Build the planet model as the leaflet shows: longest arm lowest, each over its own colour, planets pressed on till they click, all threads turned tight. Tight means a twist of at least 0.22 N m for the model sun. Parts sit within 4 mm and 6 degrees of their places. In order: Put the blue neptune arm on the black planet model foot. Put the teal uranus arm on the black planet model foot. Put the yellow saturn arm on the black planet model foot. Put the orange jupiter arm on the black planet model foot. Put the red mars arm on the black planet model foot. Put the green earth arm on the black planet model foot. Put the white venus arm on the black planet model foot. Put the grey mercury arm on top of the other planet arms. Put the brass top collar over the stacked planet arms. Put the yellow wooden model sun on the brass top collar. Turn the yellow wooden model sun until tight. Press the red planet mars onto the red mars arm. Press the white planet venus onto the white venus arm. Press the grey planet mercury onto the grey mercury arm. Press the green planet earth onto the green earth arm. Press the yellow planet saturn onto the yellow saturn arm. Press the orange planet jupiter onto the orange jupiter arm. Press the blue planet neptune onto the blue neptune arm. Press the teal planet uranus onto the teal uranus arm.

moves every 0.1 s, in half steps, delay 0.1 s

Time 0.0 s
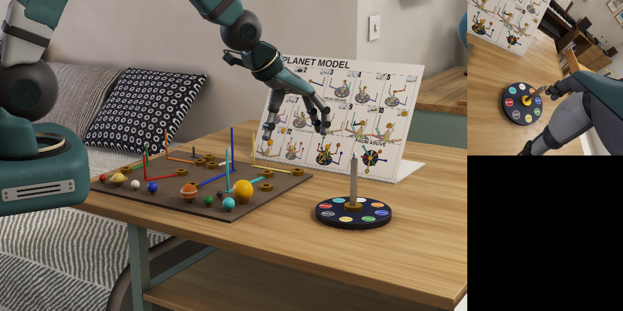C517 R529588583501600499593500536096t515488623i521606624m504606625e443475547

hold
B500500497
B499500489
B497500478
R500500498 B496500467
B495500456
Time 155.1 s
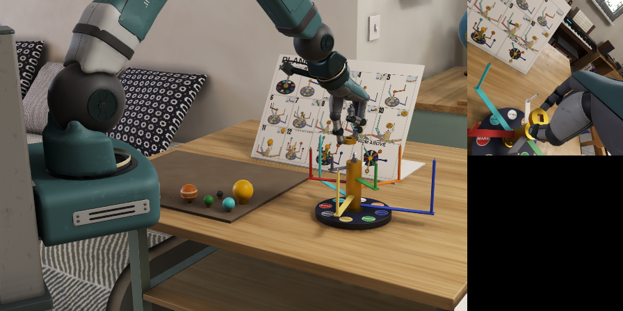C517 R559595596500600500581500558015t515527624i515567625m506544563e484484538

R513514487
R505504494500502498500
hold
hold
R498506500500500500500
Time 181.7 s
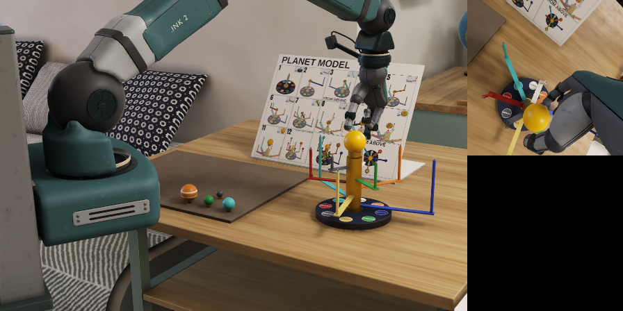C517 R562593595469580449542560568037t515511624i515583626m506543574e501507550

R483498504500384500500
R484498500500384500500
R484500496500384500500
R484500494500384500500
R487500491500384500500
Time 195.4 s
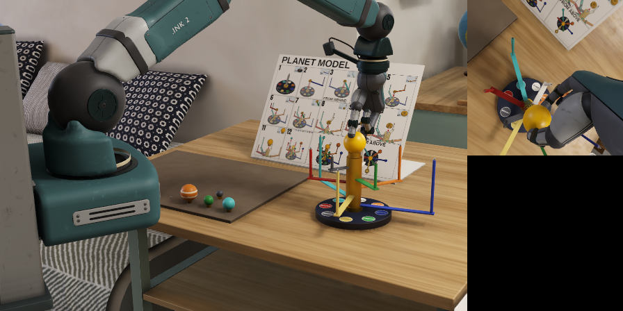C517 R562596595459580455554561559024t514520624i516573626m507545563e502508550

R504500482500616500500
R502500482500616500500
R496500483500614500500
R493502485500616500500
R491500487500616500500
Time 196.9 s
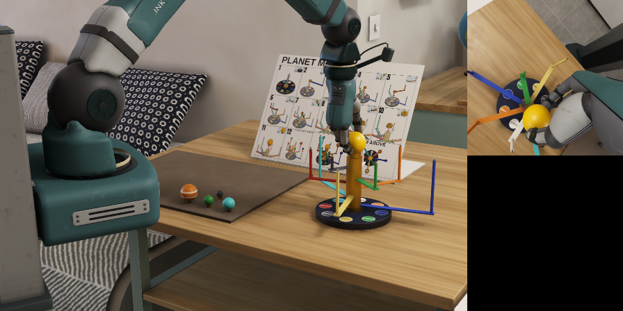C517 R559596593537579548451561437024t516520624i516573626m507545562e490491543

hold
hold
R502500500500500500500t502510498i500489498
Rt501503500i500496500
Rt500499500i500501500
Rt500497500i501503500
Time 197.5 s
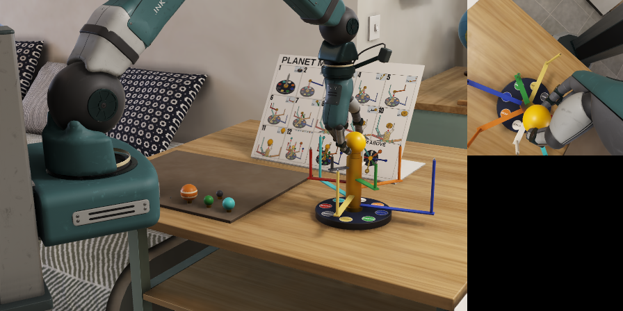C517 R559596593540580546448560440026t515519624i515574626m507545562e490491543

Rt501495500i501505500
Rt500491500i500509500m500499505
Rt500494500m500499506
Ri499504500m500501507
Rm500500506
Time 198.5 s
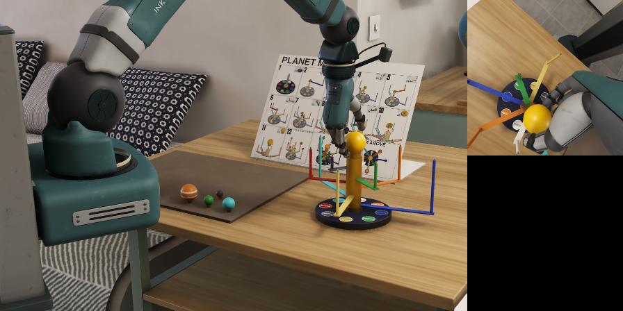C517 R560595593539580546448560440038t516511624i515583626m507544573e490491543

R507490495500450500500
R511490493500422500500
R515492495500400500500
R514496497500390500500
R516498502500386500500
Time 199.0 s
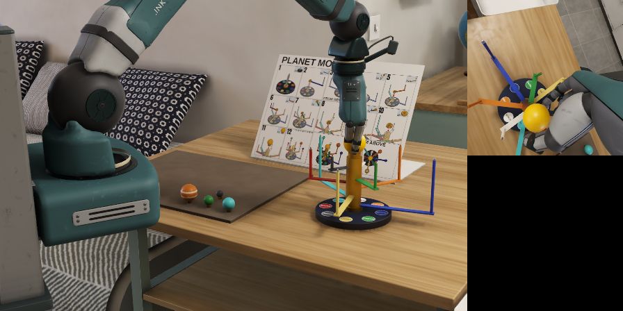C517 R561593592498580560503560420038t516511624i515583626m507544574e492491540

R516500504500384500500
R515500508500384500500
R513500509500384500500
R509500513500384500500
R505500515500382500500
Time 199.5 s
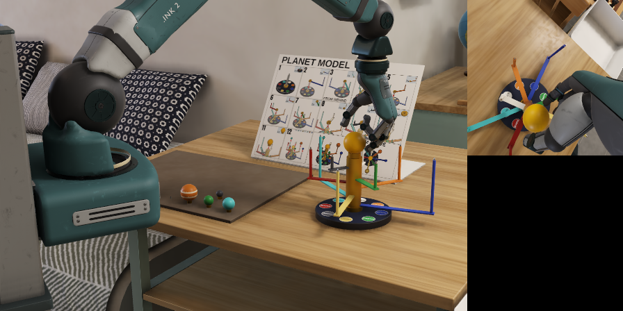C517 R562593593449580533567560456038t516511624i515583626m507544574e498497542

R502500516500384500500
R500500516502384500500
R496500516502384500500
R493500513500384500500
R491500511500384500500
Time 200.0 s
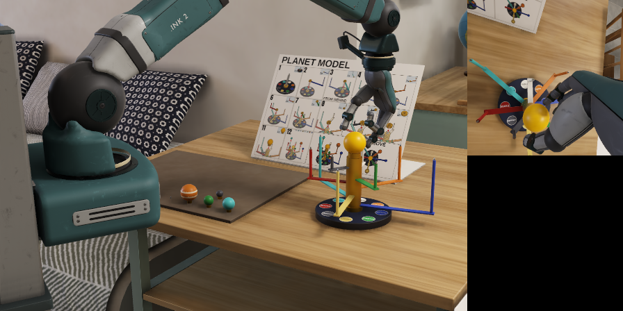C517 R562593595447580472570560537038t516511624i515583626m507544574e502505547

R487500509500384500500
R485498509500384500500
R483498504500384500500
R484500502500384500500
R484502496500384500500
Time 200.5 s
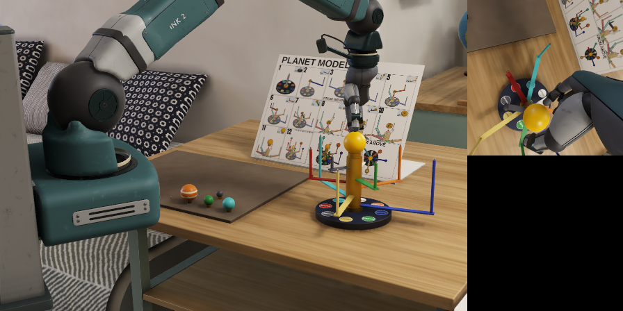C517 R561593596499580440501560580038t516511624i515583626m507544574e499506552

R484500494500384500500
R487498491500384500500
R489498489500384500500
R491500485500384500500
R493502485500384500500
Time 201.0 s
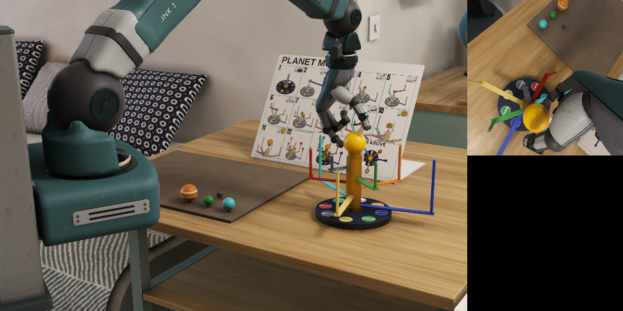C517 R559593595553580470431560540038t516511624i515583626m507544574e493498550

R498506484498388502500
R499510486498396502500
R503512488500416500500
R503512492500440500500
R502506496500468500500
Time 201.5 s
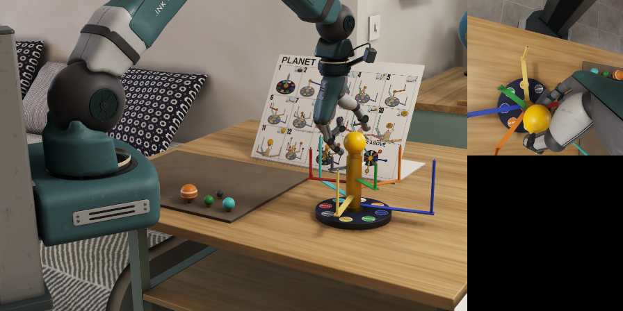C517 R559595593556580522426560471038t516511624i515583626m507544574e490492545

hold
hold
Rt499505500i500497499
hold
Rt500505500i500496500
Rt500504500i500495500
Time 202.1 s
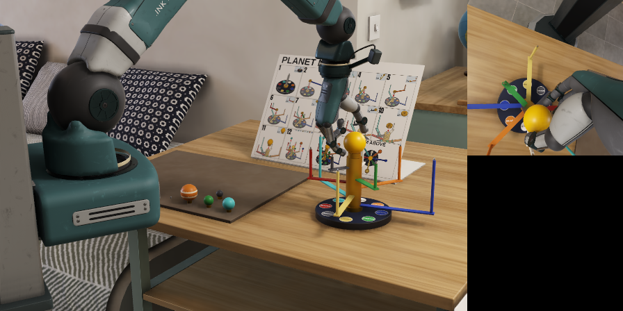C517 R559596593554580527429560464032t515515624i515580625m507544574e490492545

Rt500504500
Ri500495500
Rt500504500i500495500
Rt501500500i500500501
Rt501508499i501492499m500500499
R500500500t501517496i502483496m500500497
R500500500500504500500t502524494i503476493
R498500502500522500500m500500497
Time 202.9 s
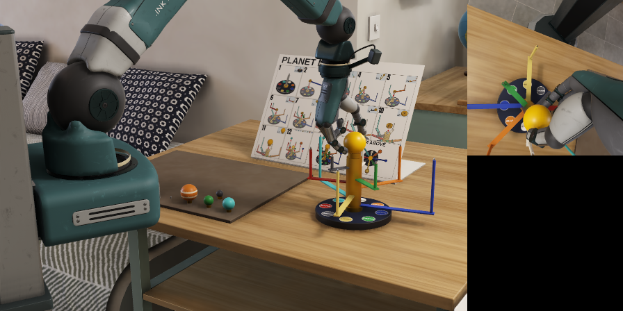C517 R559596593554580527429560464024t515520624i515574625m507544573e490492545

R497500506500546500500t502524494i503476493m500500497
R499500512500574500500m500500497
R499500514500594500500m500500497
R503500514500604500500
R507500515500608500500m500500497
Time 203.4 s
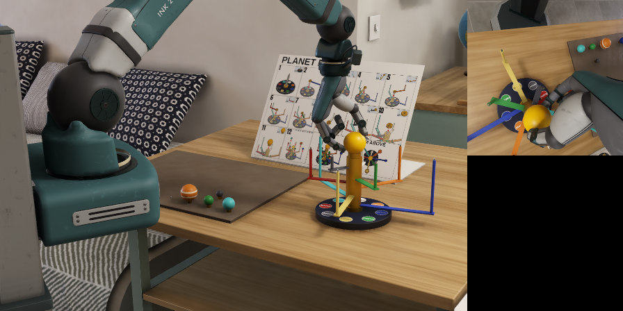C517 R559596594559580486422560518023t514521624i516573625m507544568e492496549

R509500515500610500500
R511500511500610500500
R513500509500610500500t504524494m500500497
R516500506500608498500
R518500504500610498500
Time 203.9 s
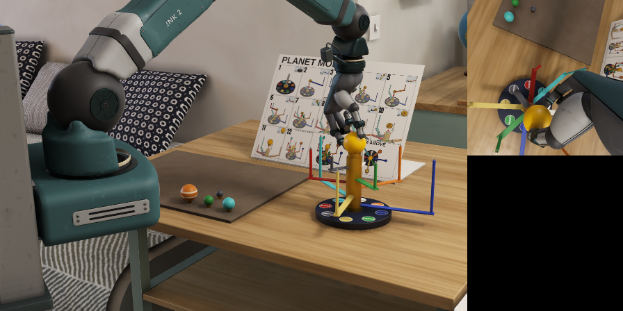C517 R560596596525580445466560572023t514520624i516573625m507544565e496503552

R516500500500610498500
R517500496500610498500
R515498493500608498500
R513500489500608500500
R511500489500602500500
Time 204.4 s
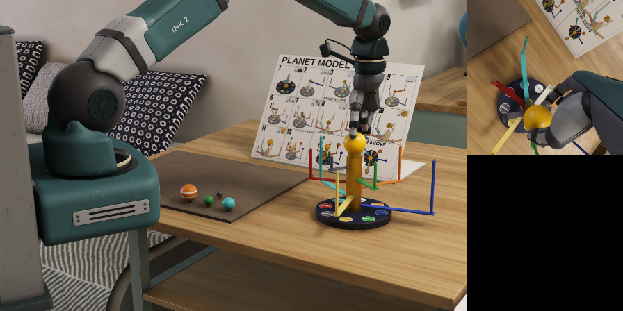C517 R562596595463580452549560563023t514521624i516573625m507544563e502508550

R509500487500584500500
R507500489500562498500
R503500492500534500500t506524494i501478494m500501499
R500500496500512500500
hold
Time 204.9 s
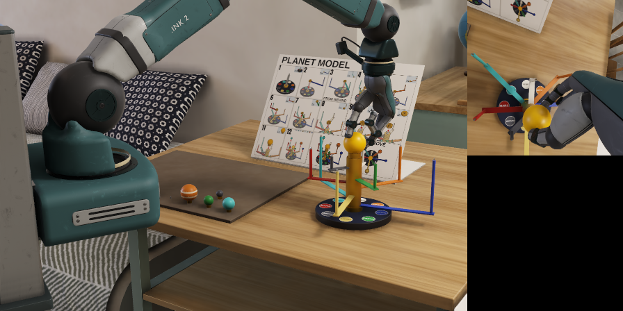C517 R563596595446580475572560534023t513521624i516572625m507545563e503506548

Rt507524494
Rt505519496i501484496
R498500498t502506499i501494499
Rt499499500i500501500
R498500500t499497500i500503500
Rt499495500i500505500
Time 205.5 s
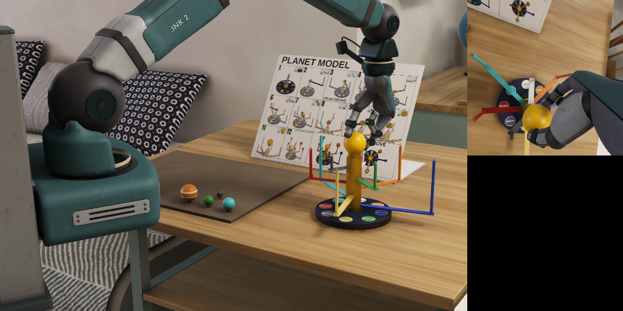C517 R563596595446580475573560534026t513519624i515574625m507545563e502506548

Rt501490500i500510500m500499505
Rt501492500i500509500m500498507
Rt502496500i500505500m500498508
Ri500500501m500500506
Ri500499500m500500505
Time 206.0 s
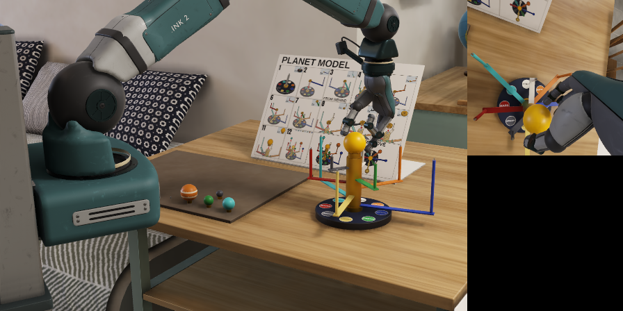C517 R562596595445580475572560534038t514511624i515583625m507543570e502506548

R500498500i500499500
hold
R500496500500496500500
R498492502500472500500
R495490506500446500500
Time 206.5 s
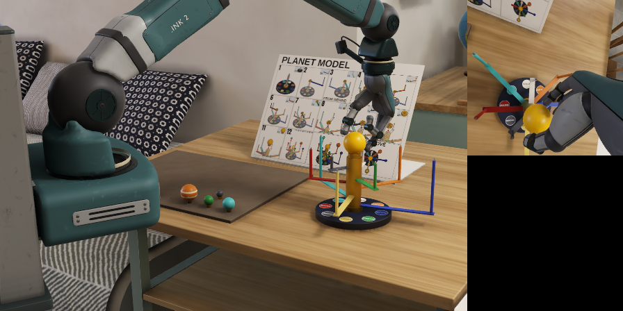C517 R562595594446580473571560536037t515511624i515582625m507543574e502506548

R493490509500430500500
R491492509500422500500
R489502507500418500500
R489510505500418500500
R491512505500428500500
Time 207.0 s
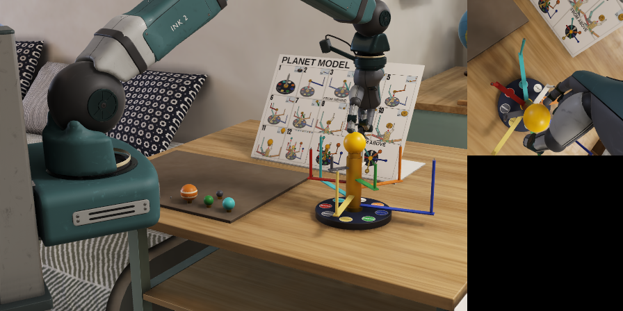C517 R561595595480580444528560575037t515511624i515582625m507543574e500507551

R492510503500442500500
R496506500500466500500
hold
hold
hold
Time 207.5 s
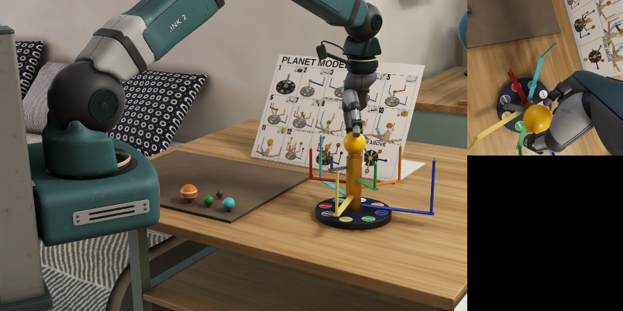C517 R561596596496580440506560580037t515511624i515582625m507543574e500506552

R498500500t500505500i500495500
hold
R500500500i500495500
Rt500504500i500495500
Rt500504500i500496500
Ri500496500
Rt500504500i500496500
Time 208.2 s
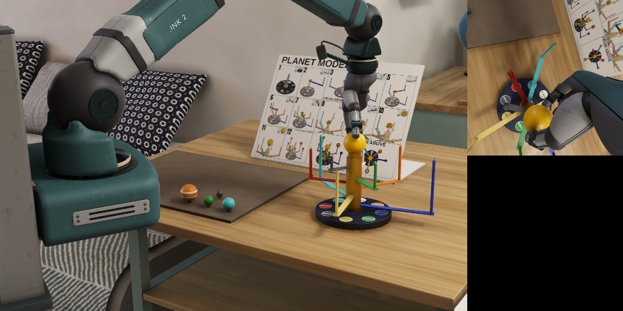C517 R561596596496580440506560580027t515518624i515575625m507543574e500506552

Rt500499500i500500501
Rt500510498i501490498m500500499
Rt501522495i502479495m500500497
R500500500500504500500t503530491i504471490
R504500498500528500500i504472491m500500497
R508500497500554500500t503530491i504471490m500500497
R508500497500564500500m500500497
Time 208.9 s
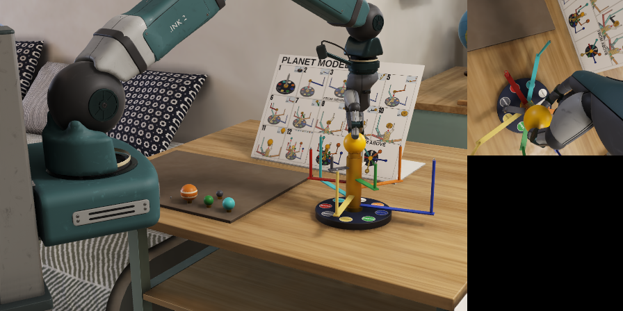C517 R561596596484580442522560577022t513521624i517572625m507543570e500507552

R509500495500558500500t506530491m500500497
R507500495500536500500m500500497
hold
R502500496t507530491m500500497
hold
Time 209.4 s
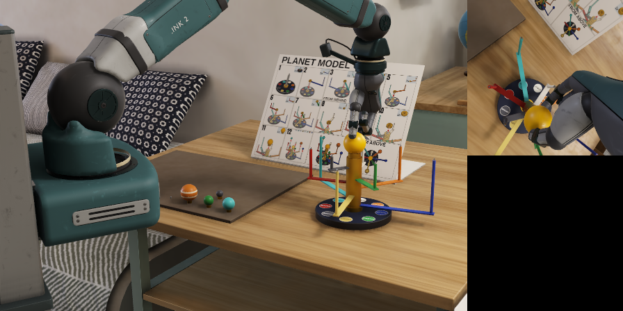C517 R561596596469580449542560568022t512521624i516572625m507543566e501508551

R502500496500506500500
R505500494500530500500t507530491m500501498
R507500491500554500500
R509500489500562500500
R507500489500558500500
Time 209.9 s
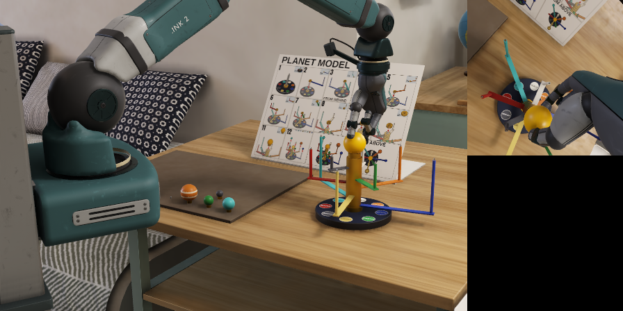C517 R562596595457580458558560556023t513521624i516572625m507544563e502507550

R503500492500536500500
hold
Rt508530491m500501500
hold
R500500496500506502500
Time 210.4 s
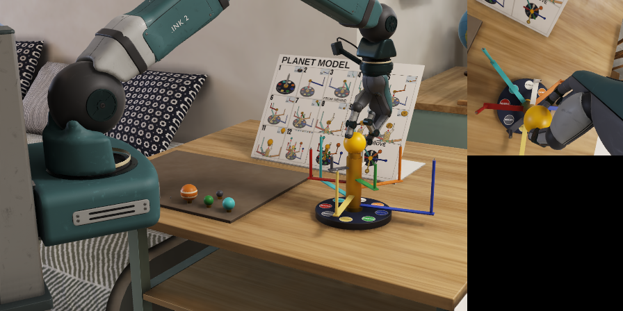C517 R562596595450580468568560543023t513521624i516572625m507545563e502507549

R501500492500530502500
R503500490500554500500
R501500488500562500500
R501500488500556502500
R499502492500536502500t509530491i503472491
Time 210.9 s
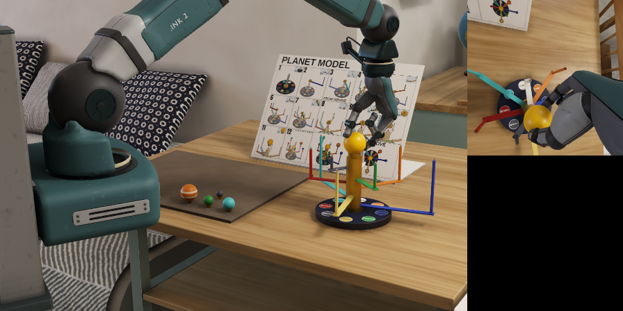C517 R563596595442580488579560516023t513521624i516572625m507545563e502505547

hold
hold
hold
R499500492500530502500
R497500488500556502500
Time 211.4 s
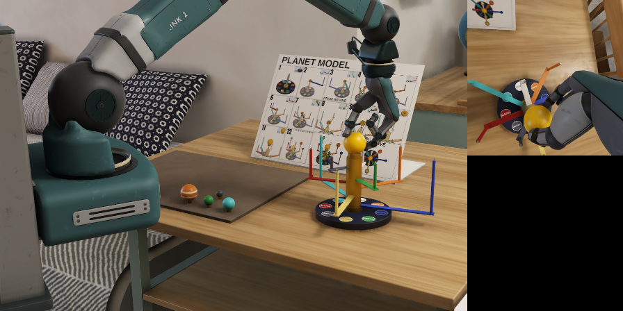C517 R563596594440580499580560502023t513521624i515571625m507545563e502503546

R495502487500564502500t510531490
R495502489500556502500
R495502491500534502500
R496502496498514502500
hold
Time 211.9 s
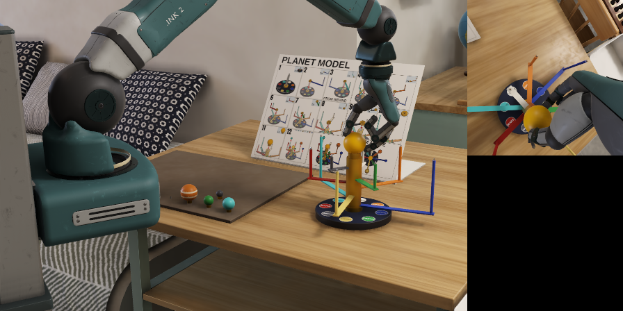C517 R563596594444580521576560473023t513521624i515571625m507545563e500500544

hold
R495502493500528502500
R493502491500554502500
R491502491500562502500
R491502491498556504500t511531490
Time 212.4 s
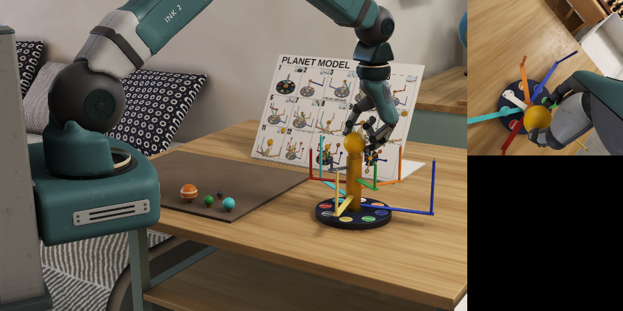C517 R563596593451580534567560456023t513521624i515572625m507545563e499499543

R492502495498536504500
hold
Rt514531490
hold
R492504497498506502500
R490504495498528502500
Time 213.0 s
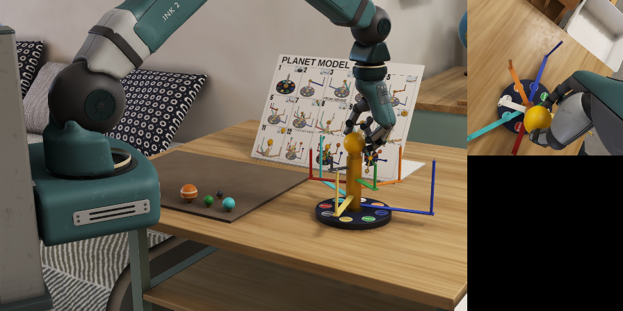C517 R563596593459580543557560444023t511521624i515572625m507545563e498497542

R488504495498552504500t515531490
R490502499498560504500
R492504501498554502500i504474492
R492506501498534502500
hold
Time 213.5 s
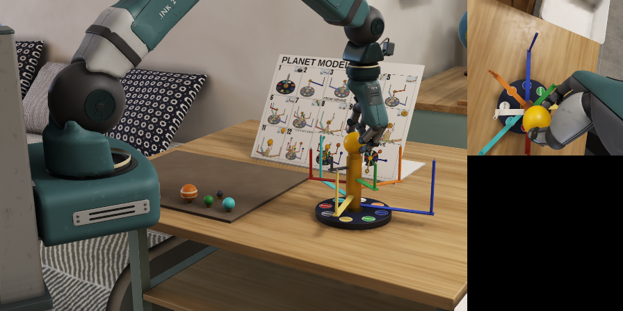C517 R562596592477580556532560427022t514521624i515571625m507545563e495494541

hold
Rt510523494i502480495
R494506503t504508499i501493499
R494504503t500499500i500501500
Rt500497500i499503500
R496504504t500495500i499505500
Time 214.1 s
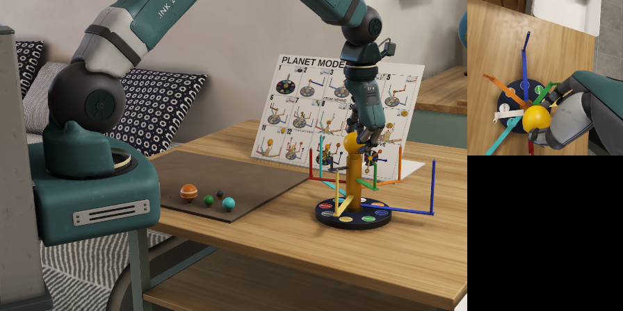C517 R562595592480580557528560425024t513520624i516573625m507545563e495494541

Rt501489500i499510500m500499505
R500502502500500500500t502491500i500511500m500499506
R500500498t501495500i500507500m500500506
Rt501499500i500501500m500500506
Ri500498500m500500505
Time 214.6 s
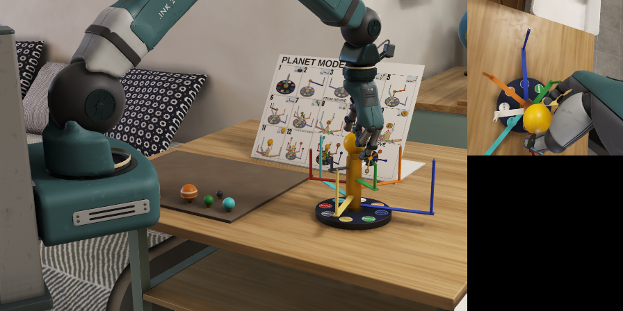C517 R561596592479580557527560425039t514510624i515585625m507544569e495494541

Rm500499504
R500498500t500501500
R500492500
R500474500
R500456500
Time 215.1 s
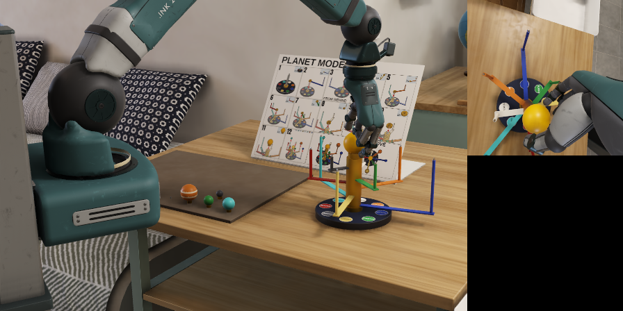C517 R561594592480580557527560425037t515511624i515583625m507543574e494493540

R500450500
R498454502
R491462505500496500500
R483472508500490498500
R464492517502480496500
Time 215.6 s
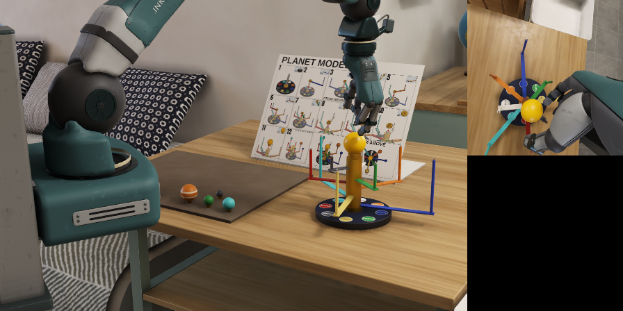C517 R560583593479580556529560426037t515511624i515583625m507543574e491490539

R443512527505468494500
R422524537505456490500
R410528541505448488500
R403528545505444488500
R401528547505442488500
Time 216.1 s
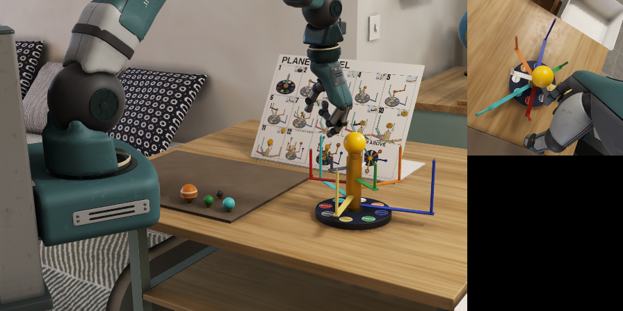C517 R541588601465580549558560444037t515511624i515583625m507543574e482484539

R401530549505442486500
R401530549505442486500
R399528548505442486500
R397528550505440486500
R396528552508440485500
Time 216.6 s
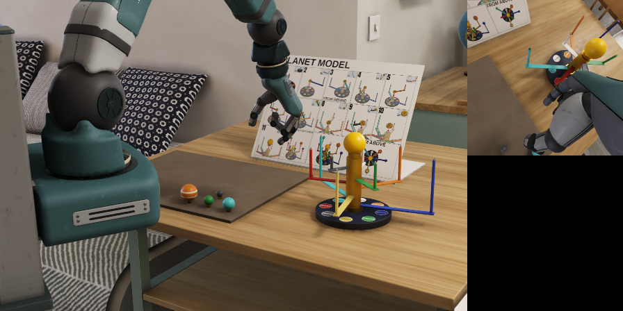C517 R515595613453583531584553487037t515511624i515583625m507543574e472481543

R396528552508440485500
R395528550508440485500
R395528550506440484500
R392528552508440485500
R390530552508440485500
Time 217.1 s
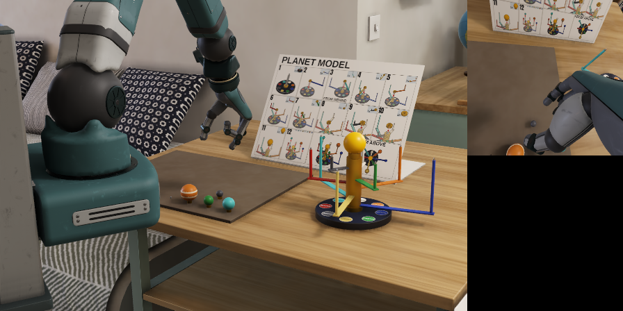C517 R488603625454589509584539538037t515511624i515583625m507543574e464482550

R390528552508440483500
R391528550510440483500
R389528549510442483500
R387528547512442483500
R387528547512442483500
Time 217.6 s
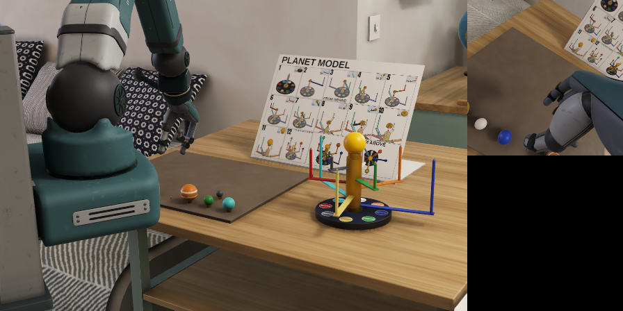C517 R461611637469595494555523580037t515511624i515583625m507543574e455486559

R387528547512444483500
R387530545514446483500
R387530545514446481500
R389528541514448481500
R396526538514452483500
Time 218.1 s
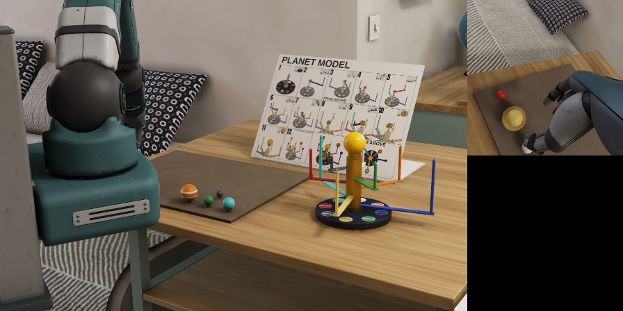C517 R431620650492599494506506600037t515511624i515583625m507543574e440495570

R415522530513462487500
R440516522511474491500
R467508513506486497500
hold
hold
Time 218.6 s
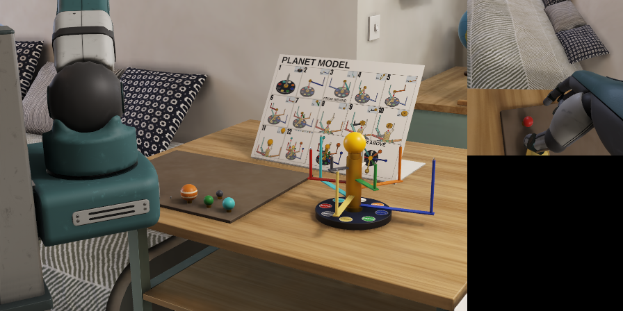C517 R418623655500600500485500599037t515511624i515583625m507543574e434500574

R498498500500500500500
hold
Rt500506500i500494500
R500500500t500502500i500497500
Rt501512499i501488499m500500499
